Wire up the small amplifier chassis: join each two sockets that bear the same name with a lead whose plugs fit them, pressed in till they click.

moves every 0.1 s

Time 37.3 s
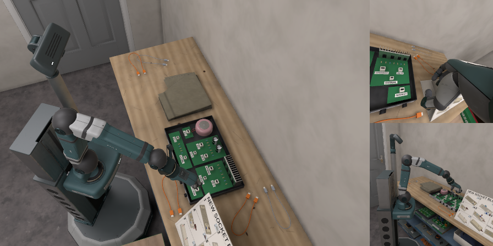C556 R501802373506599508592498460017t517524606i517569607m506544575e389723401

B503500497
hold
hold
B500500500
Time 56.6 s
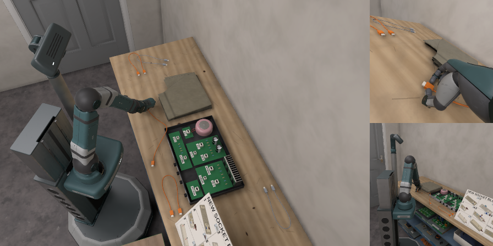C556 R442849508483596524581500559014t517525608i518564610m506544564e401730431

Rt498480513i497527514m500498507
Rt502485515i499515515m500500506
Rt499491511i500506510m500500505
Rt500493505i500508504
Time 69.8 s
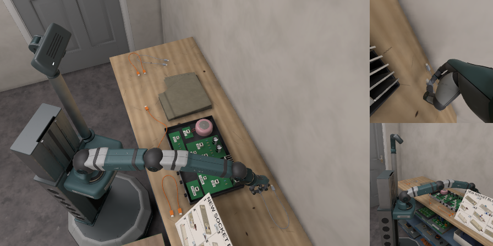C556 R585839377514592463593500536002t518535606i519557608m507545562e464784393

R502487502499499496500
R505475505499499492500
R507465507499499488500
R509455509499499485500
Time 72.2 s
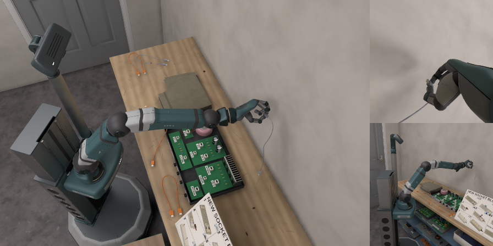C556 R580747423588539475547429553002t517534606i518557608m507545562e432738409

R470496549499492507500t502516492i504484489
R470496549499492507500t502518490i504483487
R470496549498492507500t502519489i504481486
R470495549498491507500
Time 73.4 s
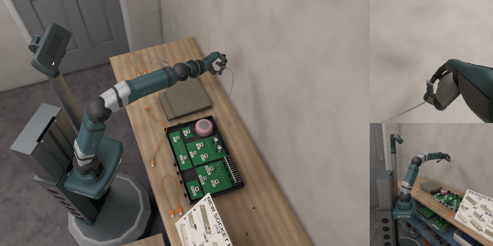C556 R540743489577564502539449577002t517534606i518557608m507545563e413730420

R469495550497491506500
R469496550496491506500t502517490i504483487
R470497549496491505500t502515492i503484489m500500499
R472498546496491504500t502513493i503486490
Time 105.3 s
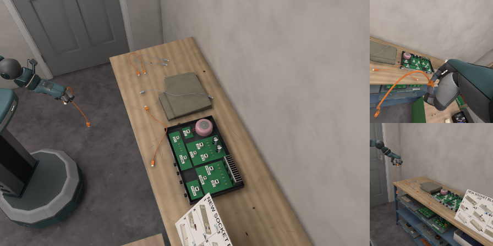C556 R374743440515598510595489470005t516533606i518560607m507545563e251682453

B529501543
B534501551
R501500501 B538502557
B543503564
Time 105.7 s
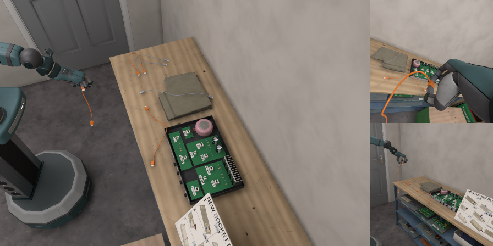C556 R391743462513598512598489486005t516533606i518560607m507545563e266682454

B547503569
Rt502507496 B551503572
R500500501 B554504577
B556505581
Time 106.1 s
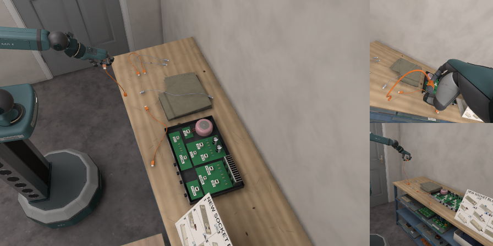C556 R408743495510598515599489509005t517533606i518560607m507545563e287682459

B557505582
B558505581
B558505581
B557505581
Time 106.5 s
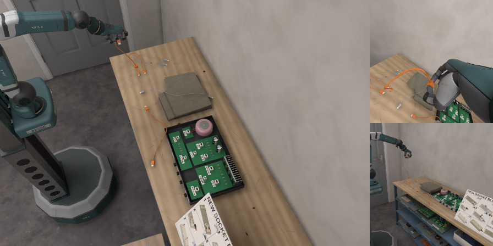C556 R418743535506598517594489533005t518533606i518560607m507545563e310682470

R499500501500500500500 B556505579
B554505574
B552504570
B548504566
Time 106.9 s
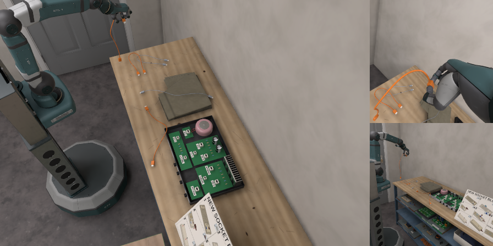C556 R418743573502598518584489553005t518533606i518560607m507545563e328682486

B544504562
B540503555
R500499499 B535503546
B529502540
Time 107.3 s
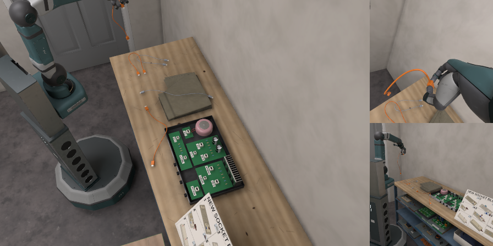C556 R413743601499598518574489567005t518533606i518560607m507545563e339682500

B524502532
B518501523
B512501515
R500500499 B505501507
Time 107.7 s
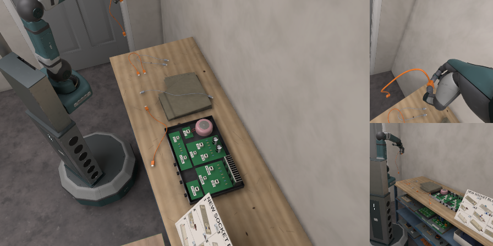C556 R410743611498598517570489571005t518533606i518560607m507545563e343682507

R500499498
hold
hold
hold
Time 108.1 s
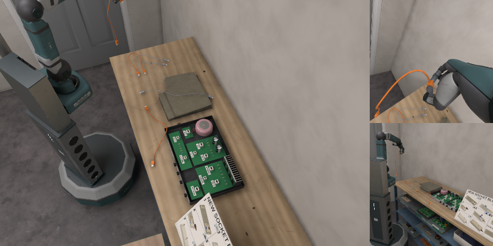C556 R410743611498598518570489571005t518533606i518560607m507545563e343682507

hold
hold
R500500500
hold
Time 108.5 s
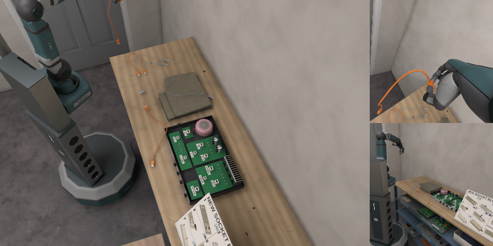C556 R410743611498598518569489571005t518533606i518560607m507545563e343682507

hold
B500500500
hold
hold
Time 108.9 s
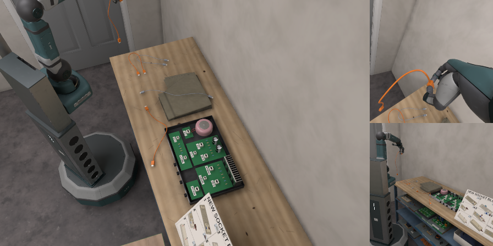C556 R410743611498598518569489571005t518533606i518560607m507545563e343682507

hold
hold
hold
hold
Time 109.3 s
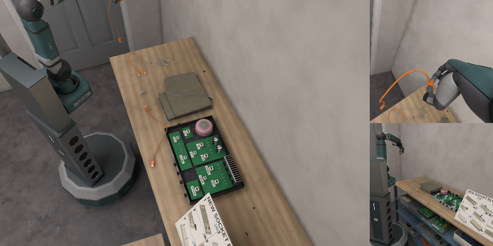C556 R410743611498598518569489571005t518533606i518560607m507545563e343682507

hold
hold
hold
hold
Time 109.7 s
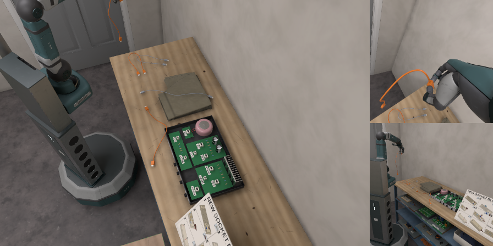C556 R410743611498598518569489571005t518533606i518560607m507545563e343682507

hold
hold
hold
hold
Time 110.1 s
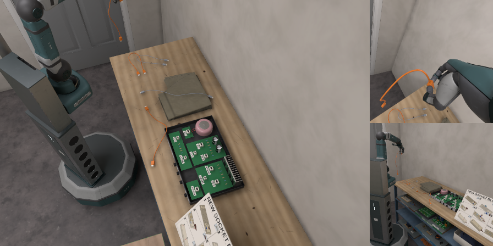C556 R410743611498598518569489571005t518533606i518560607m507545563e343682507

hold
Rt500507496
hold
hold
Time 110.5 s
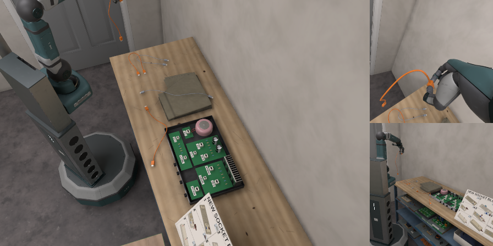C556 R410743611498598518569489571005t517533606i518560607m507545563e343682507

hold
hold
R500500500500500500500
R502500498500501500500
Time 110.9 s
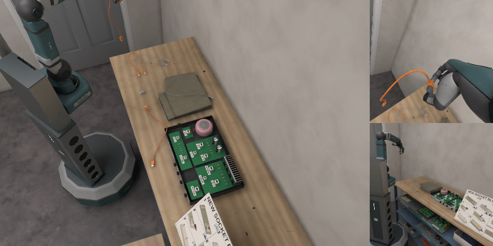C556 R410743611498598518569489571005t517533606i518560607m507545563e343682507

R505500496500502501500
R510499492501504501500
R514499489501506501500
R518499485501508502500
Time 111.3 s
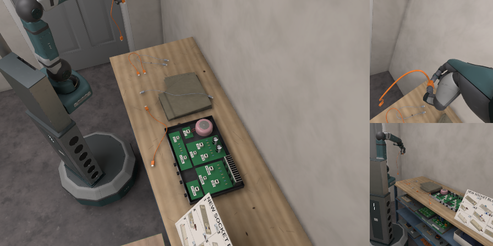C556 R414743607497598519574489566005t517533606i518560607m507545563e343682507

R522500483501509502500
R526500480502510502500
R529500477502512502500
R534499473503513502500t500508496i502491496
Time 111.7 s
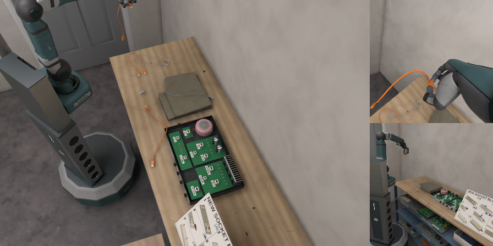C556 R426743599497597522585490552005t517533606i518560607m507545563e343682507

R539499470503515502500
R542499466503517503500
R544499463503517503500t501510494i502489494
R545500461504518502500t502512493i502487493
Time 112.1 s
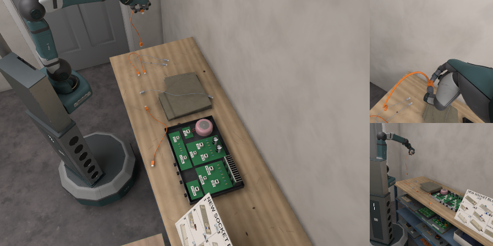C556 R443742585499596528595492530004t516533606i520560608m507545563e345682508

R544500460504518502500t502514492i502485491
R542499458504517502500t502516491i502484490
R540500456504517502500t503517489i502482488
R537500454504517501500
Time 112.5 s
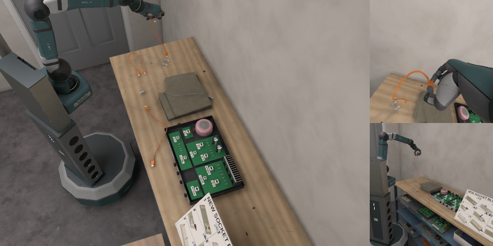C556 R460742568504594533600494504004t516533606i518560608m507545563e350682510

R534500453504517501500t503518489
R531499451504517501500
R529500450504517501500
R527501448504517501500
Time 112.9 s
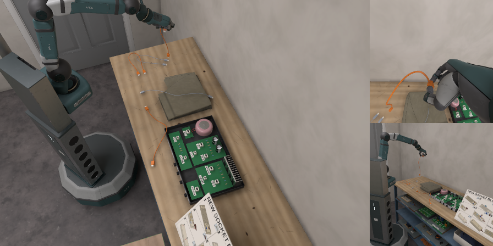C556 R473742549511592538598497479004t517533606i518560608m507545563e354683509

R524500446504516500500
R521500445504516500500
R519500444504516500500
R518501443504516500500
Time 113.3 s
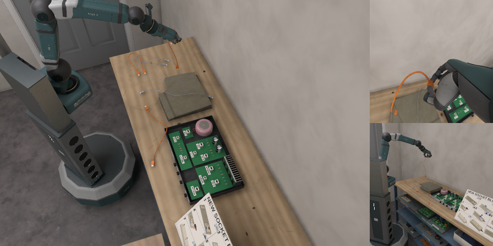C556 R482742527520589540590500456004t517533606i518560608m507545563e357683508

R517501443504516500500
R515501443504516500500
R513501442504516500500
R510502442504516499500
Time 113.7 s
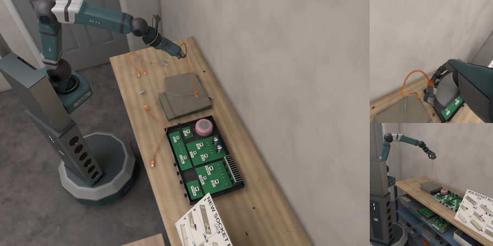C556 R489742503529586541577504436004t517533606i518560608m507545563e362684505

R508503442504515499500
R505503443504515499500
R502503443504515499500
R498503443504515499500
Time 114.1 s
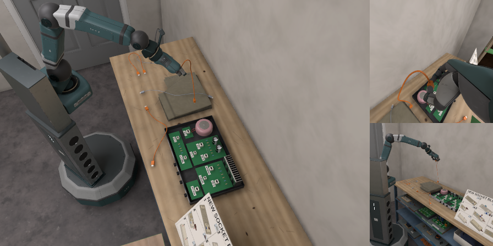C556 R491743480539583539561508421004t517533606i518560608m507545563e365685501

R495504443504515498500
R492506443503515498500
R490506443503514499500
R487506444503514499500
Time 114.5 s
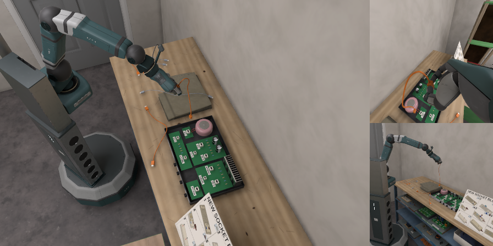C556 R488745456549580534543511411004t517533606i518560608m507545563e367686497

R485507444504515498500
R484507444503515498500
R483507445503514498500
R483507445503514498500
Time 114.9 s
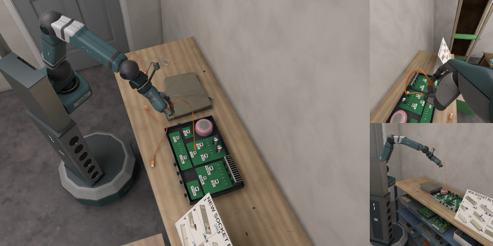C556 R482748433558577527524516404004t517533606i518560608m507545563e368687492

R483507446503514498500
R483506448502513498500
R484506451502512497500
R486505457502511498500
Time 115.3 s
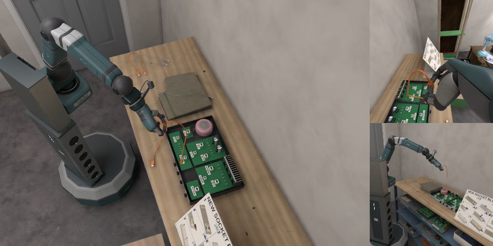C556 R476751411565574518506519402004t517533606i518560608m507545563e370689485

R488505463502509498500
R490504468501507498500t503514491i503485491m500500499
R490503471501506498500t502510494i502489494m500500498
R491503476501506499500t502507496i502492496
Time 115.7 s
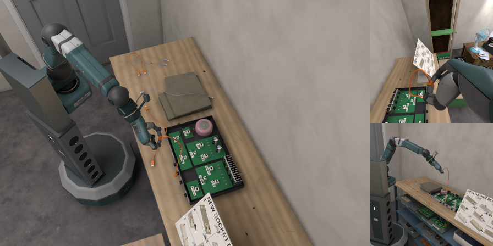C556 R472753398568572513496522402005t518533606i518560608m507545562e372691480

R493502480501505499500m499500500
R495501486t500507496m500500501
R497501491500502500500
hold
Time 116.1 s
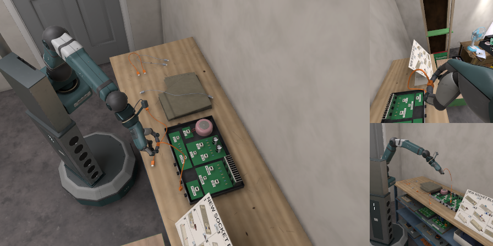C556 R471753393569571511492522403004t517533606i519560608m507545562e373693477

R499500499
hold
hold
hold
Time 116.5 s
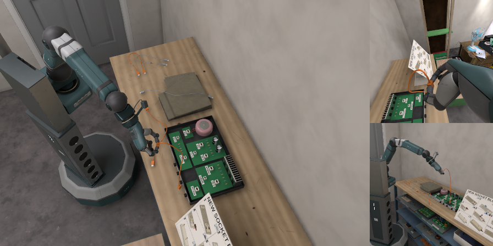C556 R471753393569571511492522403004t517533606i519560608m507545562e373693477

hold
hold
hold
hold
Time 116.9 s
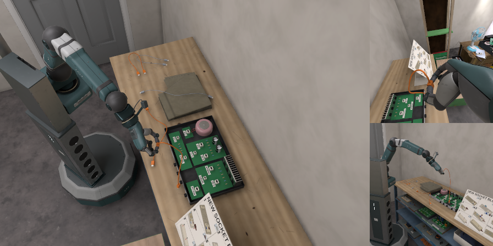C556 R471753393569571511492522403004t517533606i519560608m507545562e373693477

hold
hold
hold
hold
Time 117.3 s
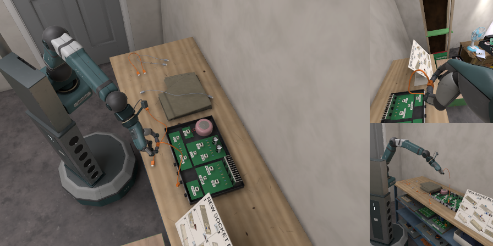C556 R471753393569571511492522403004t517533606i519560608m507545562e373693477

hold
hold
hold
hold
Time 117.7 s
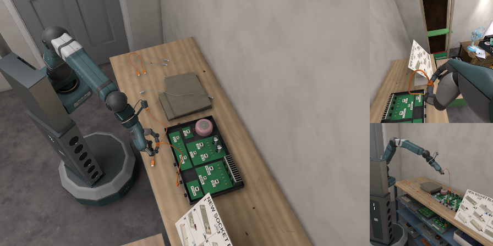C556 R471753393569571511492522403004t517533606i519560608m507545562e373693477

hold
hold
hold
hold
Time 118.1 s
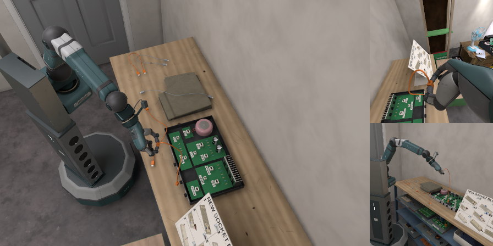C556 R471753393569571511492522403004t517533606i519560608m507545562e373693477

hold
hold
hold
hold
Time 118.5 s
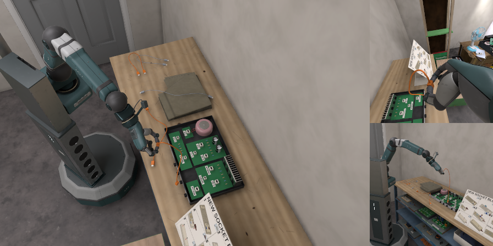C556 R471753393569571511492522403004t517533606i519560608m507545562e373693477

Rt502507496i501492495
hold
hold
hold
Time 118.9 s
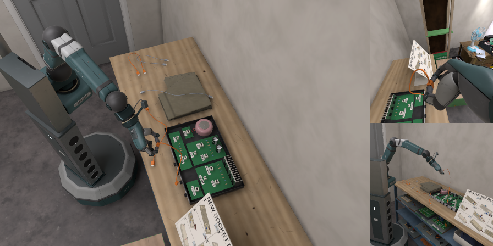C556 R471753393569571511492522403005t518533606i519560607m507545562e373693477

hold
hold
hold
hold
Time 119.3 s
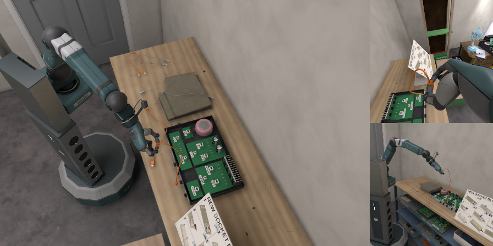C556 R471753393569571511492522403005t518533606i519560607m507545562e373693477

R499501498
R498502495501501500500
R497504490501502501500
R495506485502502502500
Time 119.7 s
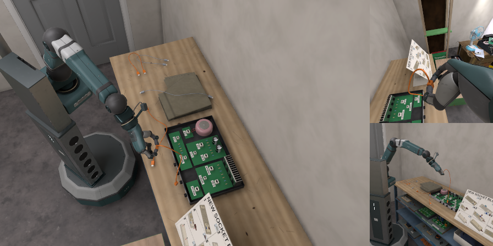C556 R470754390569572510490523403005t518533606i519560607m507545562e373694475

R494507482502503502500
R493507481502503502500
R492509480502503502500
R492510479502503502500
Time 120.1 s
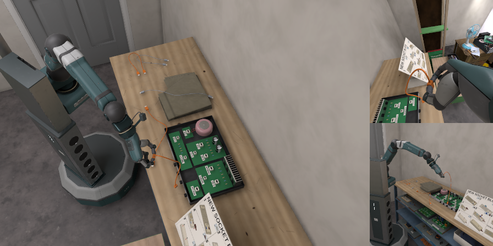C556 R467757382567574510486526404005t518533606i519560607m507545562e375697470

R493513481502503502500
R495513482502502502500
R498515485503502503500
R502517488503501503500
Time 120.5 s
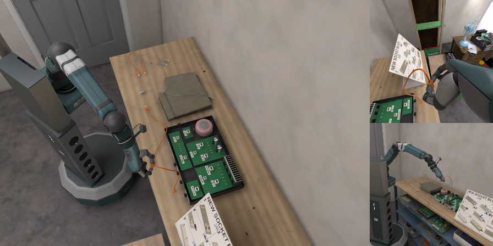C556 R465764374564576511481530406005t518533606i519560607m507545562e378702464

R507518494503500503500
R511518499503498503500
R514519506502497502500
R516519511501496501500
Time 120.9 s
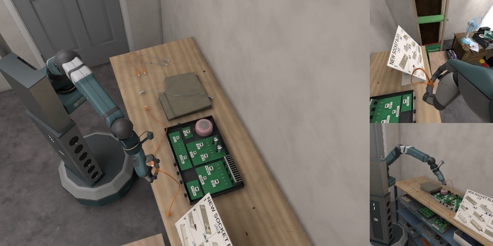C556 R470773375561578516483532407005t518533606i519560607m507545562e383707460

R521520518500495501500
R526521523500494501500
R529524526500493501500
R531525527499493500500
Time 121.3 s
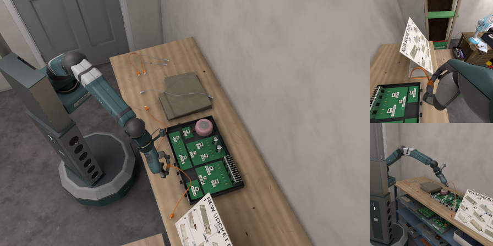C556 R481782385558579521491532406005t518533606i519560607m507545562e388711461

R530526528497492499500
R529526529496492498500
R528528529495492496500
R526530529493492495500
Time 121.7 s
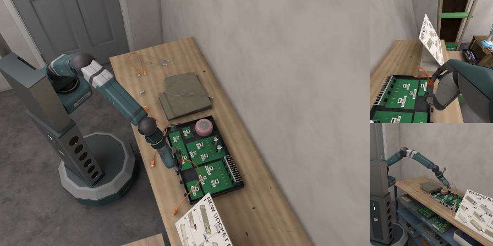C556 R494794397558578523504526404005t518533606i519560607m507545562e394714464

R525530528492492494500i501491495
R524531529492492493500t500507496i501492496
R523532529492492492500t500508495i501491495
R522533528491493491500
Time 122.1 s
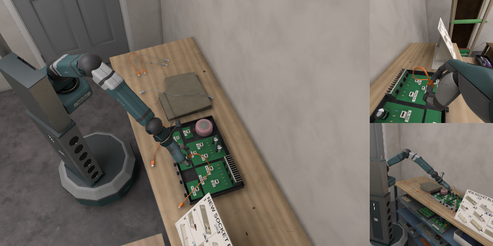C556 R504808409563574522518513403005t518533606i518560607m507545562e401719467

R522534528492494489500t500507496i501492496
R521535528492495487500t501508495i502491495
R520536528492495486500
R520535526492495487500t501510494i502489494
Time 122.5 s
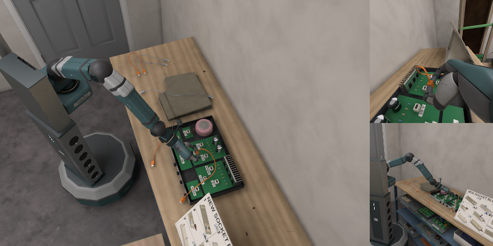C556 R513823421574564519527497404005t518533606i519560607m507545562e409729468

R515535520494496489500t500508495i501491495
R510533513496498493500t500510494i502489494
R505525507498499496500t500509495i502490495
R502516503t500507496i501492496
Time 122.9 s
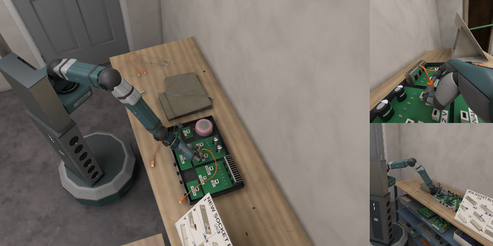C556 R517835425579558518530489405005t518533606i518560607m507545562e415742468

R500507501
R499502500
hold
hold
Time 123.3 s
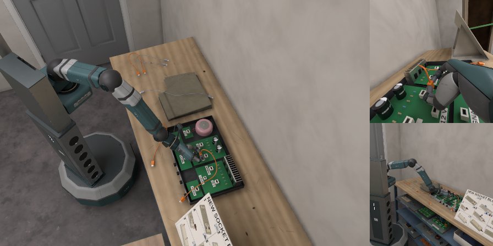C556 R517836426579558518530489405005t518533606i518560607m507545562e415744468

hold
hold
hold
hold
hold
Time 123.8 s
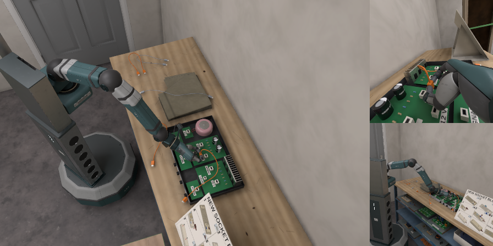C556 R517836426579558518530489405005t518533606i518560607m507545562e415744468

R505501502500499501500
R510501503
R514502505500498502500
R517503506499497502500
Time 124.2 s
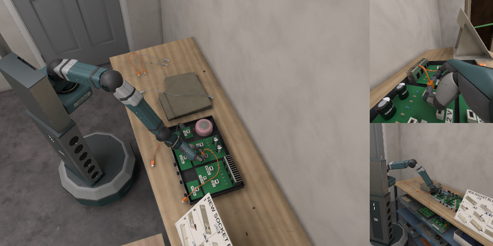C556 R521837427578559520532490406005t518533606i518560607m507545562e416746469

R513505505
R507505503500499501500
R503503501
hold
